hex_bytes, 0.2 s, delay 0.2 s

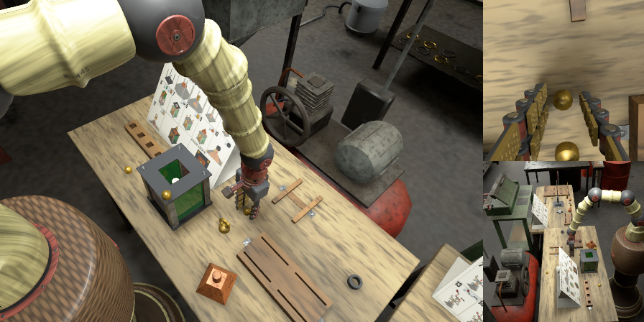R 68 834 455, -1 100 0, 60 0 -80, 40. Camera 863, 5 79 61, 100 -6 0

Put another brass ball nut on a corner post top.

800800800800800800DA8
